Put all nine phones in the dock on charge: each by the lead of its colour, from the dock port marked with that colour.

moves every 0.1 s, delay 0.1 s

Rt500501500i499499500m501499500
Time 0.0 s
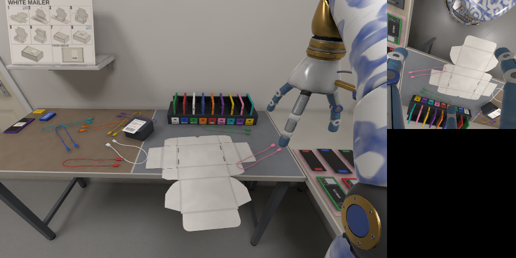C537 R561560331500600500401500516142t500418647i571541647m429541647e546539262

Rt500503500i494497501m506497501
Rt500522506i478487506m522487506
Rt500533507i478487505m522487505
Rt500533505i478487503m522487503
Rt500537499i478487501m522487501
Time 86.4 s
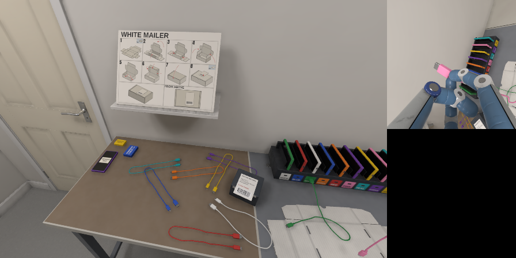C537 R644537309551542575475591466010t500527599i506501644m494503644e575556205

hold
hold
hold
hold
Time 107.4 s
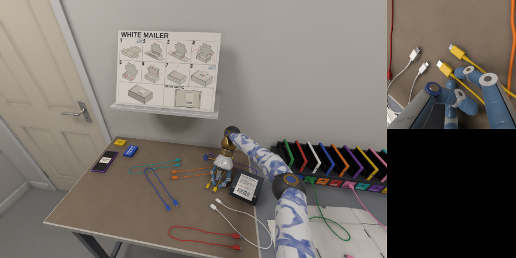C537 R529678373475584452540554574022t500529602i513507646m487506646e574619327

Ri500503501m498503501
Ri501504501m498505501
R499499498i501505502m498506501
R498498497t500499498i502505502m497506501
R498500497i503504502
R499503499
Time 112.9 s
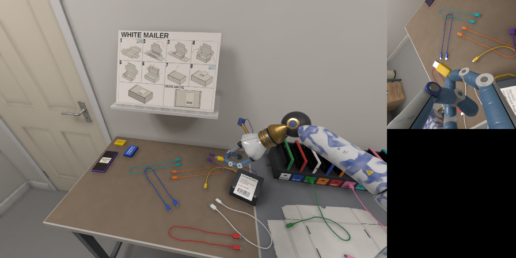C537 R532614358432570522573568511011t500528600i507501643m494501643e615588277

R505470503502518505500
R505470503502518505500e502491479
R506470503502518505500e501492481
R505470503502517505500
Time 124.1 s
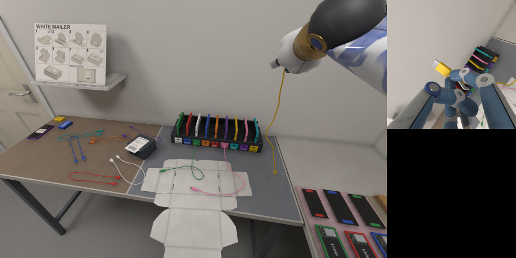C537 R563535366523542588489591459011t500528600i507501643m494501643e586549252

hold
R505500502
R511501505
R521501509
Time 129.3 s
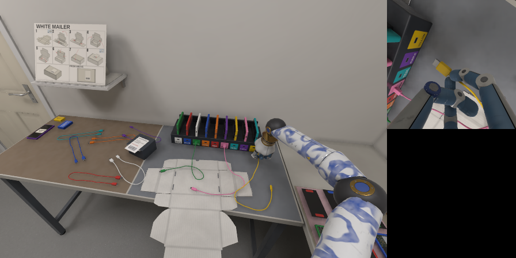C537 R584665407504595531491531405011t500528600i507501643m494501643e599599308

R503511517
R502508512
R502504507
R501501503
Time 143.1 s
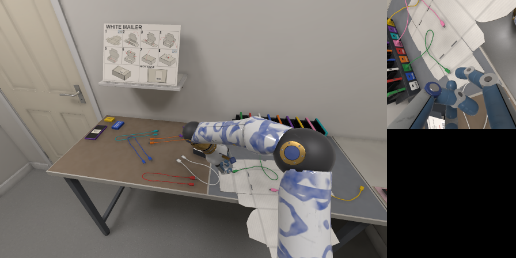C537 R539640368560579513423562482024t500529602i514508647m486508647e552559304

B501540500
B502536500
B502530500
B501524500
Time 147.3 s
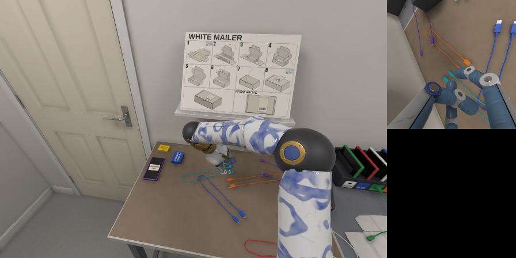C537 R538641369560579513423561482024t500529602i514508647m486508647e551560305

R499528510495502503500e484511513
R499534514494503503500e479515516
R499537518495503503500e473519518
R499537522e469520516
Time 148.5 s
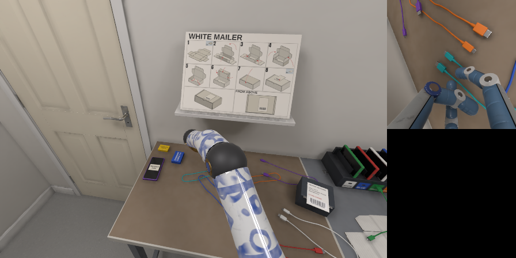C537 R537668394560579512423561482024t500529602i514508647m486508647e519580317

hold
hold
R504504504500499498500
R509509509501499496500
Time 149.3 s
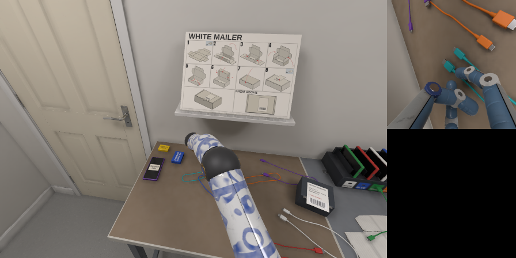C537 R542674400565574516428567482024t500529602i514508647m486508647e518588321

R504510501
R503509500
R502505500
hold
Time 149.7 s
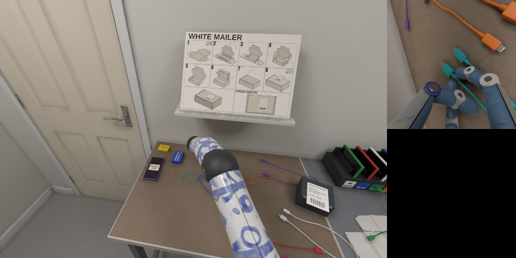C537 R544678401565574517428567481024t500529602i513508647m486507647e518590322

hold
hold
R502499501
R504498501i500501500m501501499
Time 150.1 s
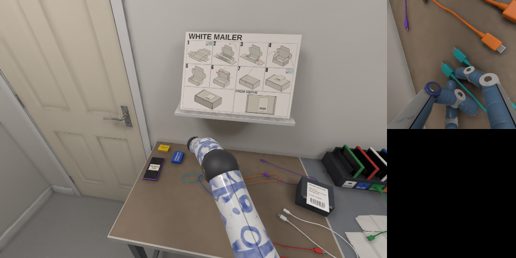C537 R544678401565574517428567481024t500529602i513508647m487508647e519589322

R503500501
R501502500m500501500
R500502500m499500500
Ri500500501m499500501
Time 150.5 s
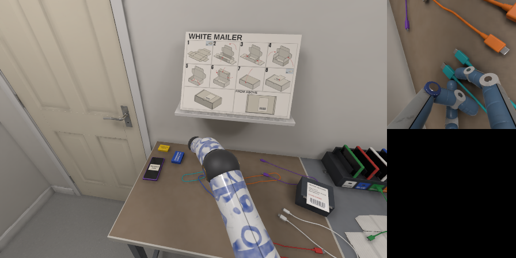C537 R545678401565574517428567481023t500529602i513507646m487508646e519590322

Ri501501501m498500501
Rm498500502
Ri493498499m505497500
Ri489495495m510495496
hold
Rt500499498i494497496
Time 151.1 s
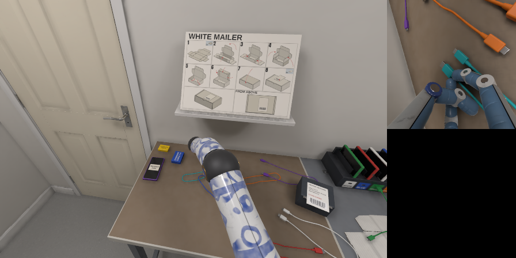C537 R545678401565574517428567481013t500529602i506503644m493503645e519590322

Rm503500499
R500500500
hold
hold
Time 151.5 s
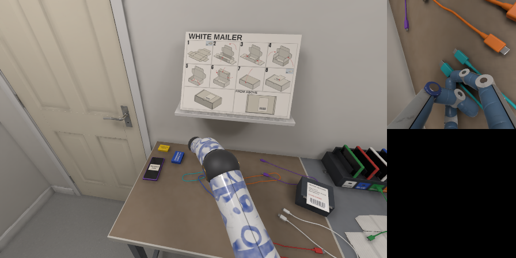C537 R545678401565574517428567481012t500528600i506503644m493503645e519590322

Rt500500501m502501499
hold
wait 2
R500497500t500500498
R500493500
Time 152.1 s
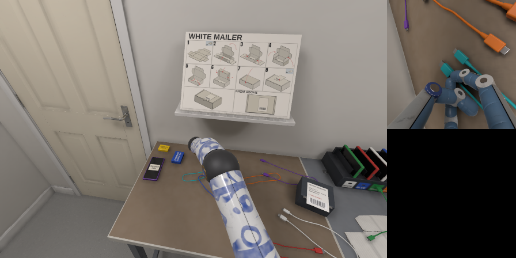C537 R545678401565574517428567481012t500528601i506503644m492503644e519590322

R500489500t500500499
R500488500
R500489500t500500501
R500492500t500500502
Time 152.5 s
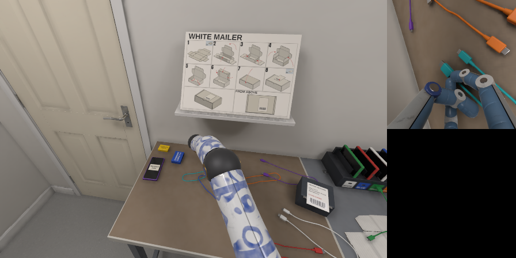C537 R545674401565574517428567481012t500528600i506503644m492503644e519587321

hold
R500498499
hold
R500500500
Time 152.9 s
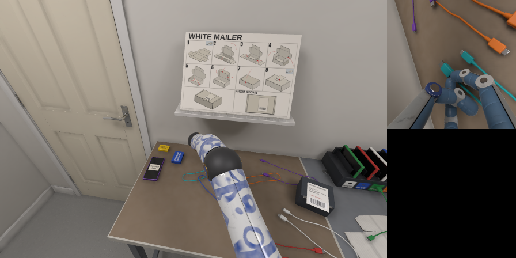C537 R545672401565574517428567481012t500528602i506503644m492503644e520586321

R500500500
R501498500
R500494500
R500488500
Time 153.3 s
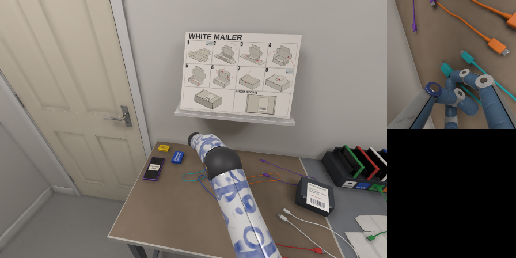C537 R545671401565574517428567481013t500528601i506503644m492503644e520586321

R500483499
R499478492501499500500
R498475484501498499500
R495476472501496498500
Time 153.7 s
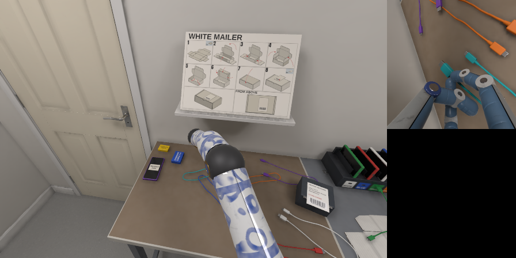C537 R544664399565574518429567481012t500528602i506503644m492503644e520578316

R493480463501494498500
R491478461502494498500
R490473466502493498500
R487464476501493498500
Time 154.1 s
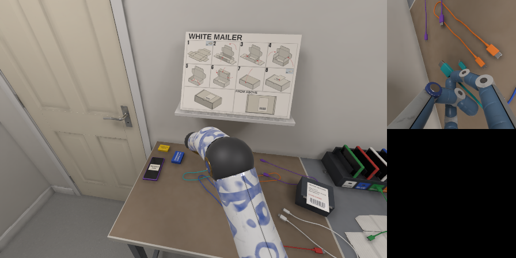C537 R540653383565571528433570476013t500528601i506503644m492503644e519561301

R485456485501492497500e501475468
R484452491502492497500e502478470
R483452492502492497500
R487462494502494498500
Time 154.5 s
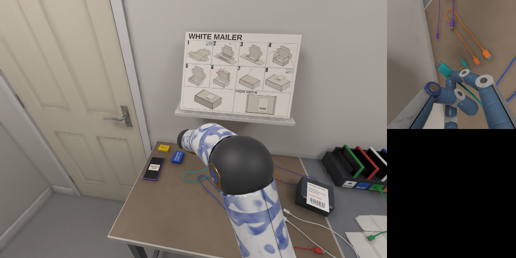C537 R534633378563568538439573470012t500528601i506503644m492503644e521551288

R491474496501496498500
R495486499
R499496500500499500500
hold
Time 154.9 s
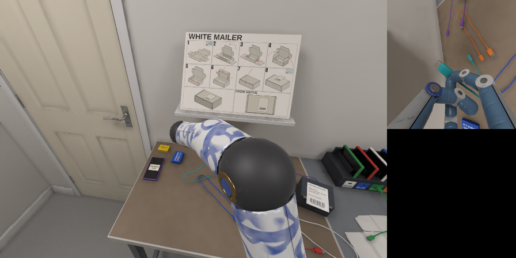C537 R531626377563566541441575468012t500528602i506503644m492503644e522549285

hold
hold
hold
hold
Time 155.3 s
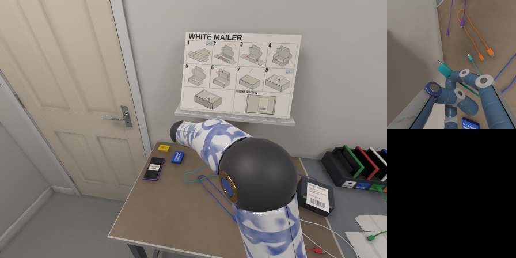C537 R531626377562567541441574468012t500528601i506503644m492503644e522549284

hold
R499501500
R498503500500498499500
R496505500500496499500e503500502
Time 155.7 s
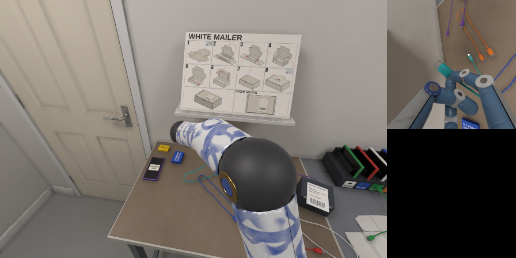C537 R531627377562566542442575468012t500528602i506503644m492503644e522549284

R495507501501495499500e507499503
R494509501501494499500e508500504
R492510501501492498500e509500505
R490511501501490498500e511500505
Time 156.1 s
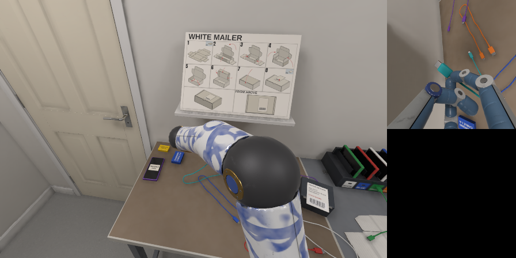C537 R528630378560565547446576464012t500528601i506503644m492503644e525549286

R489511502501489498500e513500506
R488509502501488498500e515501507
R488505503502487498500e518500507
R488500504502486498500e521500507
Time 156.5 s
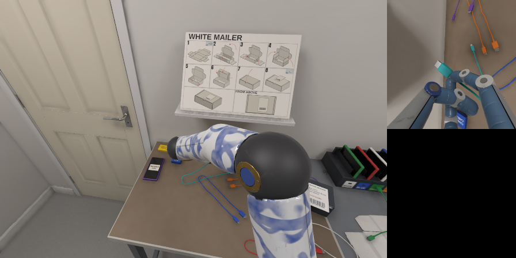C537 R523634379553562558455578457012t500528601i506503644m492503644e531549289

R489495505502486498500e525500506
R490488505503486498500e528500503
R493481506503486498500e530499500
R495473507503486498500e533499497
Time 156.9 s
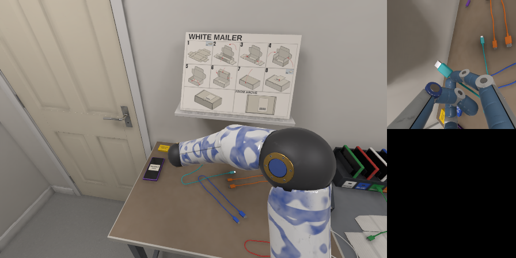C537 R518630381542558570467581452012t500528602i506503644m492503644e543549291

R499468507503488498500e535498494
R503463506503489498500e535499491
R507458506503490498500e536499489
R511455505503491499500e537501488
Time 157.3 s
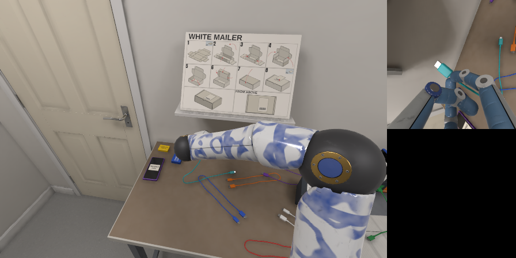C537 R518616385531554578478584450012t500528601i506503644m492503644e558548287

R515453503503493499500e539504489
R518451501503494499500e540509491
R522447499503495499500e541512492
R527442496503496499500e541515492
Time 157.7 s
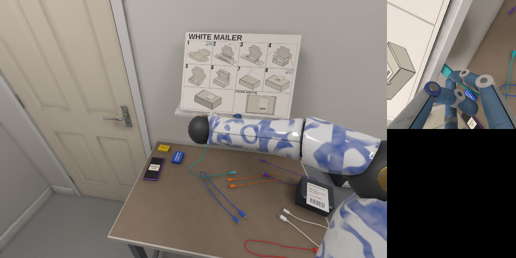C537 R524595386523551583485586452013t500528602i505503643m492504645e575552283

R532439492503496498500t500500498e538516491
R535437487503497498500t500499497e534515490
R538437483503499499500e527512489
R538440479503500499500t500500499e520509487
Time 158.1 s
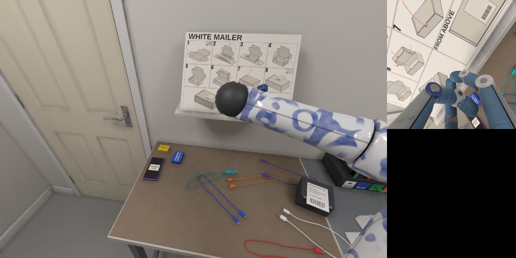C537 R538568381520547586489588455012t500527599i505503643m492504645e590558278

R536445476502501499500e515505486
R534450475502502499500t500500501e510502486
R530458476502502499500t500500501e506500486
R524467479501502499500t500500502e503499488
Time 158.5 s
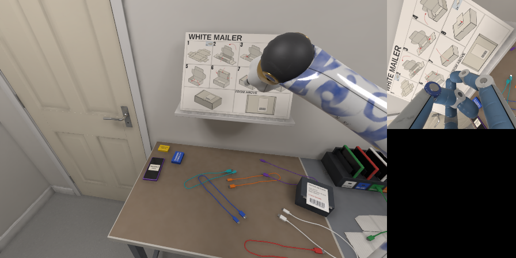C537 R554544371521544587489590458012t500528599i505503643m492504645e595559272

R517475483t500501502
R510484489501501499500
R505493495t500500498
hold
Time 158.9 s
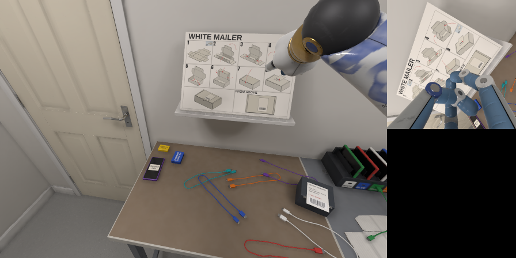C537 R561535364523542588490591459013t500528601i505503643m492504645e596559269

R500500500t500499498
hold
hold
Rt500500501i508505504m495504502
hold
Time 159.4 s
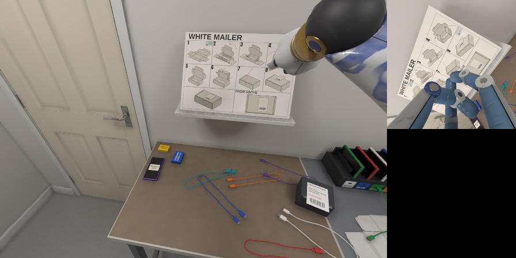C537 R561534364523542588490591459013t500527599i506504644m491504645e596559269

Rt500501502
Rt500501502
hold
Rt500499498i501500500
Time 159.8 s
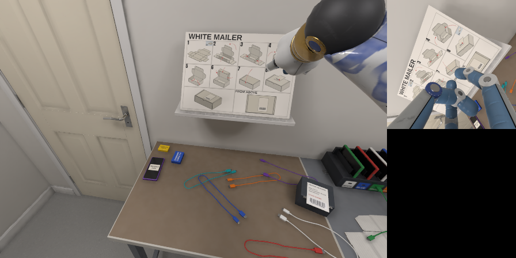C537 R561534364523542588490591459022t500527599i513508647m487507646e596559269

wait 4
Rt500500501
Rt500501501
Rt500501502
R495507502498502502500t500501502
R483522506495505504500t500500502
R470542509491510506500
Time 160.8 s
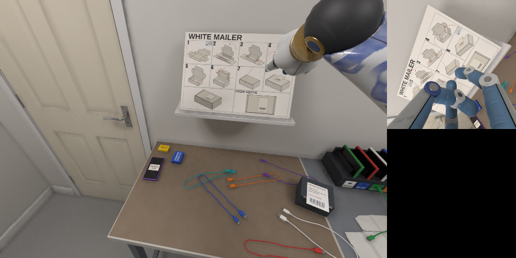C537 R558539365525546585485589457023t500528602i513508647m487507646e594558271

R464559507489517508500t500500501
R467566500490523509500e465481510
R476564493492527507500t500500499
R486554487495527505500
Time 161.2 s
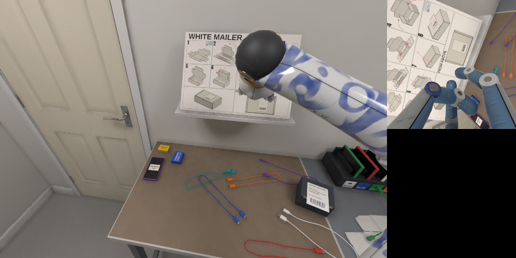C537 R546563366540559570465581453023t500528603i513508647m487507646e580550275

R494539487498523503500
R499522490499515502500t500500501
R500509495500507501500
R501502498500502501500
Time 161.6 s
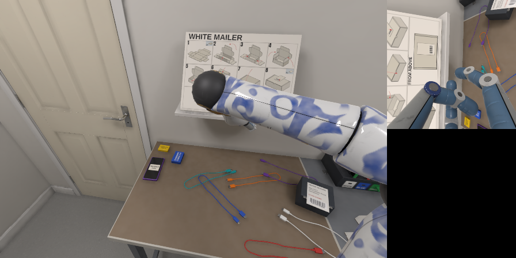C537 R544578361557561555450579464023t500528602i513508647m487507646e572547276

hold
hold
hold
R500502502499500501500
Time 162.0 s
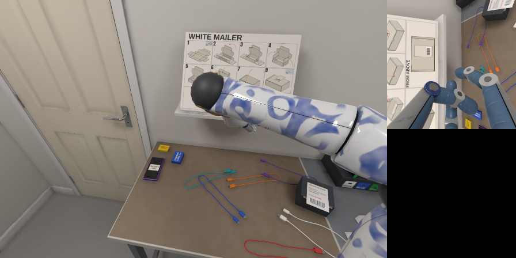C537 R545578361557562555449578464023t500528603i513508647m487507646e572547276

R500508505499502503500
R500518510498504506500
R498529516496507509500e499509522
R496541520494510511500
